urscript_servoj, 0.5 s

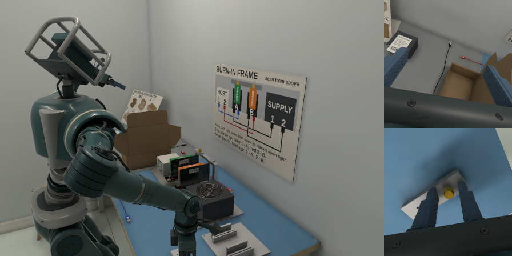R joints 65 114 -103 121 -100 56 40, 189 -502 32, -1 0 -100, -51 -86 1, 30. L joints 4 73 53 136 -101 95 33, 365 394 429, 86 2 -51, 3 -100 1, 110. Torso joints 419. Base. Camera -177 -1036 669, 56 77 -31, 81 -59 0
servoj([1.1423, 1.9950, -1.7920, 2.1132, -1.7522, 0.9694, 0.6913]) # right
rq_move(186) # right
servoj([0.0634, 1.2665, 0.9225, 2.3785, -1.7595, 1.6587, 0.5773]) # left
rq_move(0) # left
set_torso([0.419])
set_base([0.000, 0.000, 0.0000])

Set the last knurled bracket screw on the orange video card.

servoj([1.1411, 1.9940, -1.7948, 2.1124, -1.7552, 0.9654, 0.6930]) # right
rq_move(251) # right
set_base([0.000, 0.000, -0.0001])
